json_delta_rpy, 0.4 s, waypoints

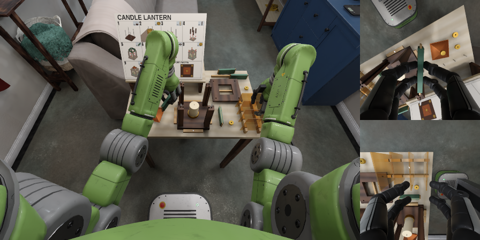R 495 -347 986, 0 0 -100, -100 -1 0, 40, tips 19 -28 147, 18 28 147, -18 28 147, -18 -28 147. L 525 46 1016, 5 -1 -100, 49 87 1, 7, tips 18 12 146, 18 -11 146, -18 -11 146, -18 12 146. Base. Camera 101 -1 1556, 50 0 -87, 0 -100 0

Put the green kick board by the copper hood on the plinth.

{"right": {"position": {"x": -0.6, "y": -0.6, "z": -0.9}, "rotation": {"roll": 0.1, "pitch": 0.0, "yaw": 0.0}, "index": {"index_x": 0.0, "index_y": -0.2, "index_z": 0.1}, "middle": {"middle_x": 0.0, "middle_y": -0.2, "middle_z": 0.4}, "ring": {"ring_x": 0.0, "ring_y": 0.2, "ring_z": 0.4}}, "left": {"position": {"x": 36.7, "y": -53.9, "z": 29.0}, "rotation": {"roll": -1.0, "pitch": -1.9, "yaw": 27.8}, "grip": 0.00, "thumb": {"thumb_x": 0.0, "thumb_y": -10.5, "thumb_z": -4.5}, "index": {"index_x": 0.0, "index_y": 16.2, "index_z": -7.5}, "middle": {"middle_x": 0.0, "middle_y": 14.1, "middle_z": -7.1}, "ring": {"ring_x": 0.0, "ring_y": -13.9, "ring_z": -6.1}}, "base": {"forward": 0.1, "left": -0.1, "turn_left": 0.0}}
